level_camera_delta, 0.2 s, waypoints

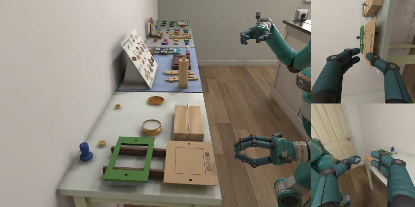R 387 229 940, -52 7 -85, -84 13 53, 36, tips 0 -27 145, 12 26 146, -12 26 146. L 247 480 551, -96 17 23, 17 98 -4, 14, tips 0 16 146, 12 -15 147, -12 -15 147. Base. Camera 563, -1 48 88, 100 3 0

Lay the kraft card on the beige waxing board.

R500500500500500500501t500500500i500500500m500500500 L500500500500500500499t500500499i500500500m500500500
